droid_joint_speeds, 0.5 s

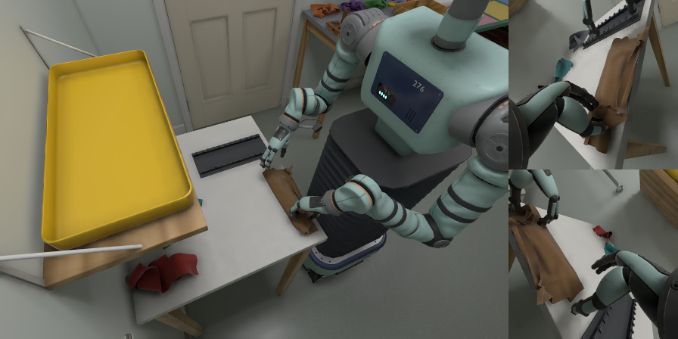R joints 8 13 -23 136 39 -103 43, 387 -100 64, 12 9 -99, 92 37 14, 70, tips 12 -2 104, 18 81 105, 3 80 105. L joints 10 11 -21 129 49 -107 30, 380 94 28, 0 0 -100, -81 59 0, 32, tips 12 -17 104, 18 -62 106, 3 -62 105. Torso joints 227. Base. Camera 673 336 709, -26 -53 -80, -91 40 3

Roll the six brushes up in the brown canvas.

[0.00, 0.00, 0.00, 0.00, 0.00, 0.00, 0.00, 0.14, 0.000, 0.000, 0.000, 0.000, 0.000, 0.000, 0.000, 0.000, 0.000, 0.02, 0.07, -0.04, 0.00, 0.01, 0.04, 0.05, 0.83, 0.002, -0.026, -0.004, 0.000, 0.021, -0.004, 0.000, 0.007, -0.002, 0.001, 0.000, 0.000, 0.000]
